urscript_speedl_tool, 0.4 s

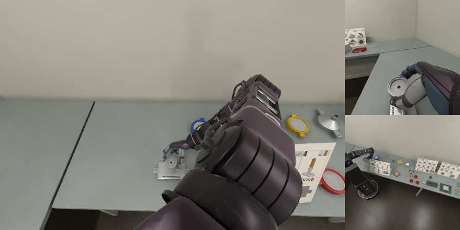R -6 683 267, -33 71 -62, -88 1 48, 46, tips 13 8 105, 20 66 105, 6 67 105, -8 36 47, -18 35 43. Base. Head -52 53. Camera 1643, 0 80 60, 100 0 0

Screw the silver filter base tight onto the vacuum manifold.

speedl(in_tool([-0.001, 0.001, -0.001, 0.17, 0.00, -0.17]), a=5)
rq_move(69)
set_thumb([-0.001, -0.047, 0.003])
set_index([0.002, 0.037, 0.002])
set_middle([0.002, 0.037, 0.003])
set_ring([0.000, -0.001, 0.005])
set_little([0.000, -0.003, 0.002])
set_base([0.000, 0.000, 0.000])
set_head([0.00, 0.00])
